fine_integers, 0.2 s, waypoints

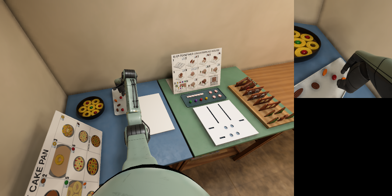R 777 242 66, 0 0 -100, 78 63 0, 11, tips 20 35 148, 21 77 151, 8 52 89, -13 48 80. Base. Camera 109 6 766, 67 5 -74, 7 -100 0
77701,24188,6582,13510,28323,32,1053,1957,3511,14838,2084,7714,15050,817,5233,8925,-1326,4843,7957,0,0,0

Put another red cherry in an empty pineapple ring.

77429,25275,5068,13516,28322,23,1499,1957,3211,14838,1984,8014,14950,811,5240,8875,-1324,4843,7968,4,0,4
